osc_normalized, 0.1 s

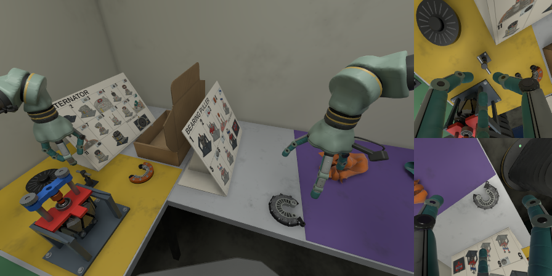R 393 -344 1027, 0 0 -100, 0 100 0, 142, tips 0 -82 147, 71 41 147, -71 41 147. L 598 367 977, 0 0 -100, 87 -50 0, 39, tips 0 28 147, 24 -14 147, -24 -13 147. Base. Camera 112 -13 1390, 78 -12 -62, -15 -99 0

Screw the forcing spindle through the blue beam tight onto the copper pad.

[0.000, 0.000, 0.000, 0.000, 0.000, 0.000, -1.00, 0.000, 0.000, 0.000, 0.000, 0.000, 0.000, 0.000, 0.000, 0.000, 0.002, 0.002, -0.052, 0.001, -0.002, 0.017, 0.44, 0.000, 0.000, 0.000, 0.000, 0.000, 0.000, 0.000, 0.000, 0.000, 0.000, 0.000, 0.000]
